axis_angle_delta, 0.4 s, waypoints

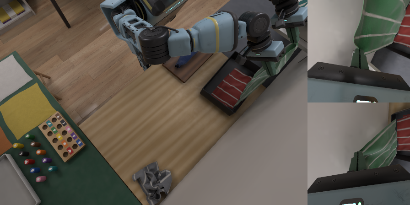R 663 -47 416, 73 14 -67, -68 4 -73, 2. L 645 160 401, 73 12 -68, -68 4 -73, 2. Base. Camera 600 -584 1004, -24 23 -94, 69 72 0

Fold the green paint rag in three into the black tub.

right position: 0.2 0.0 -1.8; rotation: -0.63 0.77 -0.11 0.5; gripper: 0.0
left position: 0.4 0.1 -1.7; rotation: 0.71 0.70 0.11 0.5; gripper: 0.1
base: 0.0 0.0 0.0
